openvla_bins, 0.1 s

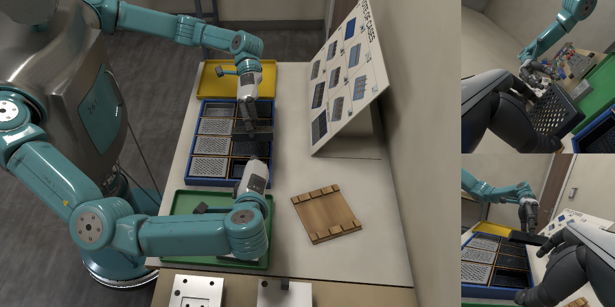R 31 57 832, -15 11 98, 45 -88 16, 41, tips 15 8 125, 15 86 126, 6 44 74. L 54 -64 928, 19 93 30, 10 -32 94, 40, tips 15 -10 124, 15 -85 126, 7 -44 63. Base. Camera 826, -8 -64 -76

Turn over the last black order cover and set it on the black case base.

127 138 128 117 130 121 110 128 128 128 128 128 128 128 128 128 128 136 131 143 128 128 67 128 128 128 128 128 128 128 128 128 128 128 128
